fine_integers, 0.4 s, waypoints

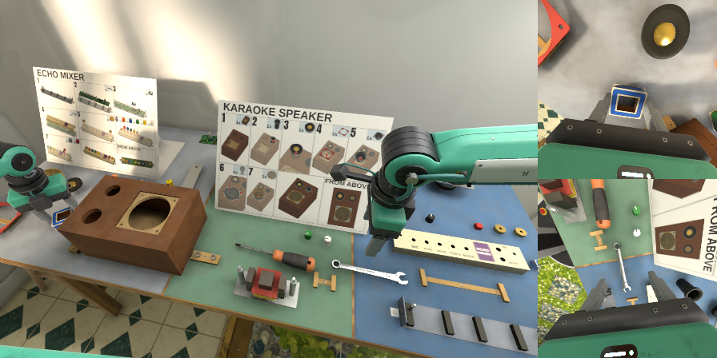R 423 -190 133, 0 -1 -100, 99 -14 0, 76. L 492 592 20, 1 0 -100, 56 -83 0, 57. Base. Camera 119 -9 600, 69 6 -73, 8 -100 -1
42275,-19040,13324,23683,20523,-42,7601,49186,59208,2011,30048,9167,100,5745,0,0,0

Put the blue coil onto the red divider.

42264,-19062,13333,23685,20524,-37,7601,48780,57411,15335,29901,9561,55,5138,-16,-14,4
